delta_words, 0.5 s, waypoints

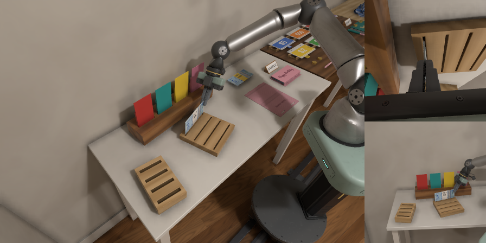R 90 632 712, -28 85 -45, 85 0 -53, 2. Base. Camera 726, 0 73 69, 100 1 0

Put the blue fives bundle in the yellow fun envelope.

R left 3 up 109 away 5 tipnear 9 cw 25 tipright 11 close 2 B500500500
